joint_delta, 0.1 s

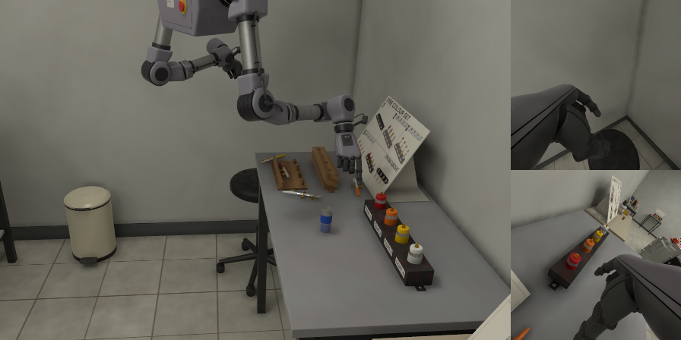R joints -14 20 96 -9 -96 121, 281 -482 131, 8 6 -99, -46 -89 -9, 71, tips 15 -12 123, 26 105 125, 5 43 75, -11 40 66, -27 38 59. L joints -23 1 124 -14 -58 63, 388 300 253, 36 -30 -88, -64 -77 0, 28, tips 15 -17 125, 23 -76 126, 5 -43 74, -11 -40 66, -27 -38 59. Torso joints 718. Base. Camera -854 -1513 826, 53 74 -42, 81 -58 1

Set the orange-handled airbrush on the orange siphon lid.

R507483484469528464486t500513501i499493501m500500500r500500500l500500500 L500500500500500500499t500500500i500500500m500500499r500500500l500500500 B500500500
